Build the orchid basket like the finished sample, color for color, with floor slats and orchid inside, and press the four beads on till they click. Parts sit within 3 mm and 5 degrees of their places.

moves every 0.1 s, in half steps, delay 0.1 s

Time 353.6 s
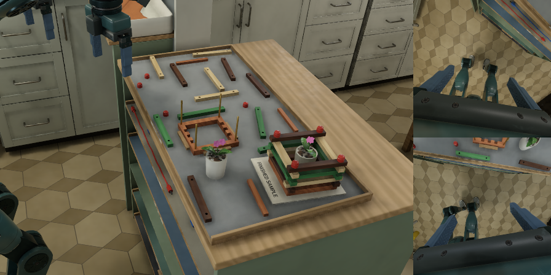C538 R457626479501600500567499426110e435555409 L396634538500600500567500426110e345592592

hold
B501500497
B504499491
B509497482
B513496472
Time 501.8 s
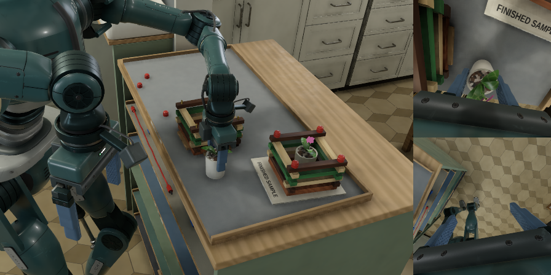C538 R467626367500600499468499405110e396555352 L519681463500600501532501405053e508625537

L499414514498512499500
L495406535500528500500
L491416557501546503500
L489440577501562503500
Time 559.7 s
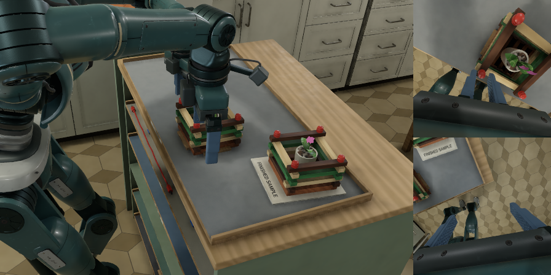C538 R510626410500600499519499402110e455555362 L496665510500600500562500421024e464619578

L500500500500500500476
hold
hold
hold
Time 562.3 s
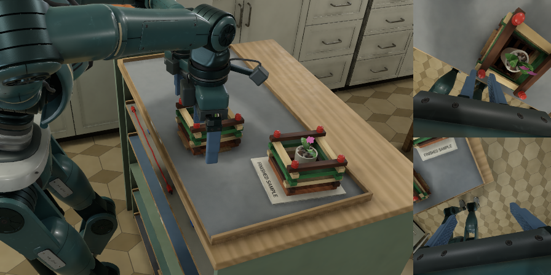C538 R510626410500600499519499402110e455555362 L496665510500600500562500421025e464619578

L500526500
L500520500
L500510500
hold
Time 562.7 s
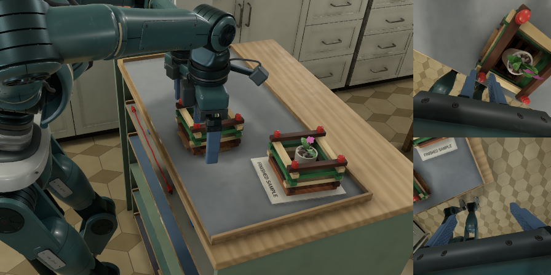C538 R510626410500600499519499402110e455555362 L496669510500600500562500421025e464621578

hold
L500500500500500500475
hold
hold
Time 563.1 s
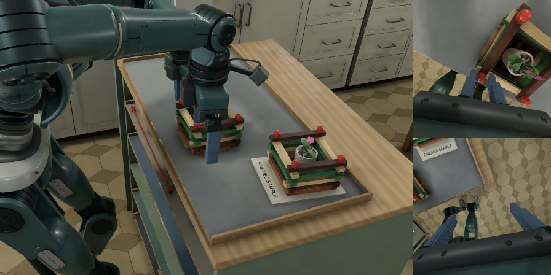C538 R510626410500600499519499402110e455555362 L496670510500600500562500421021e464621578

hold
hold
L500498500
L500496500
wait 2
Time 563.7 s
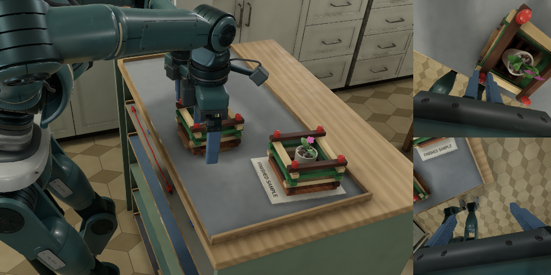C538 R510626410500600499519499402110e455555362 L496670510500600500562500421015e464621578

hold
L500500500
hold
L500502500
L500500500500500500510
L500500500500500500509
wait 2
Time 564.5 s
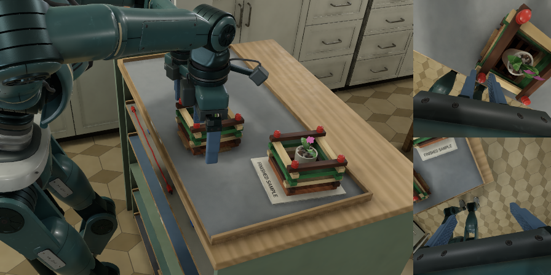C538 R510626410500600499519499402110e455555362 L496670510500600500562500421024e464621578

L500498500
L500488500
L498474499
L487452501
L474432505
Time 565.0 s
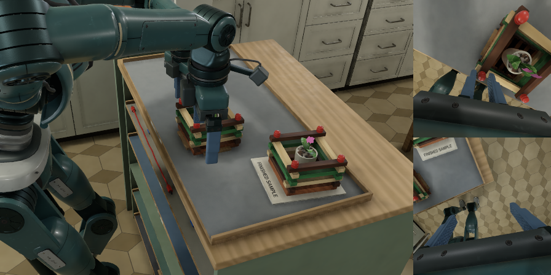C538 R510626410500600499519499402110e455555362 L495667510500600500562500421024e464620578

L453422510e491450522
L435420513500500500536e485440528
L428428515e476430534
Re500498500 L430440514e475438527
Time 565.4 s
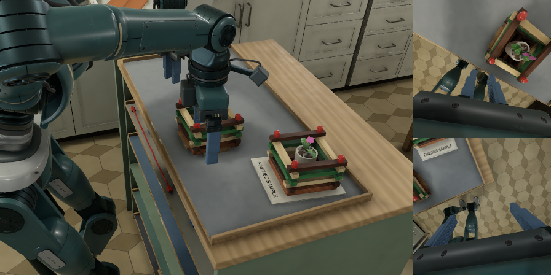C538 R510626410500600499519499402110e455555362 L486651512500600500562500421027e462610582

L447462509e481464521
L467486507e487486512
L486494503e493492508
Le500502500
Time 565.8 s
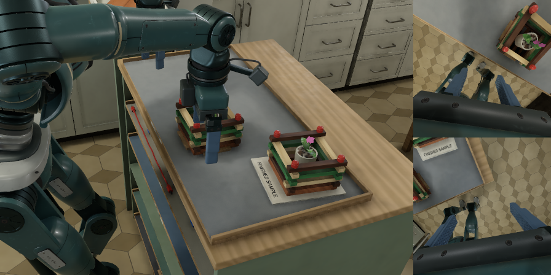C538 R510627410500600499519499402110e454556362 L474642514500600500562500421060e458601587

hold
hold
hold
hold
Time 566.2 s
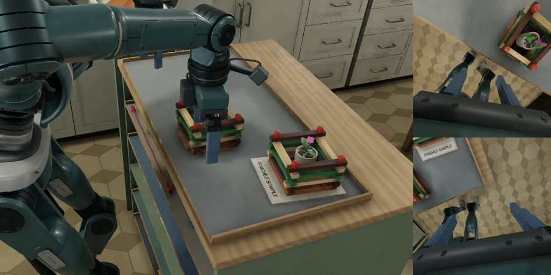C538 R510626410500600499519499402110e455555362 L474642514500600500562500421060e458601587

hold
hold
hold
hold
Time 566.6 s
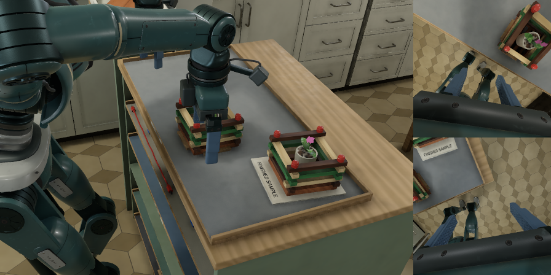C538 R510626410500600499519499402110e455555362 L474642514500600500562500421060e458601587

hold
hold
hold
hold
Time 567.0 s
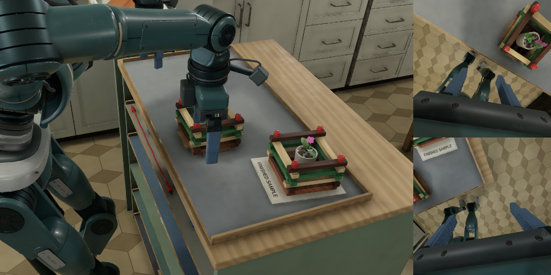C538 R510626410500600499519499402110e455555362 L474642514500600500562500421060e458601587

done
